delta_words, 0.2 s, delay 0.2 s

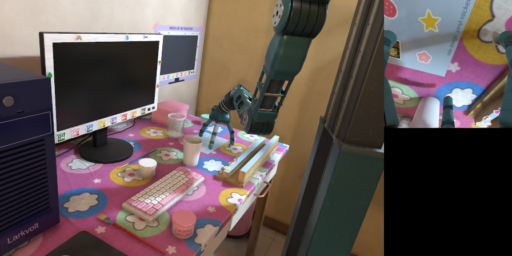R 158 507 1182, -9 99 -8, 69 0 -72, 148, tips 0 -84 152, 72 42 153, -73 42 153. Base. Camera 548, 4 36 93, 99 -11 0

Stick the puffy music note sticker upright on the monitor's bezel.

R right 1 up 10 away 1 tipnear 10 tipleft 6t500500500i500500500m500500500 B500500500
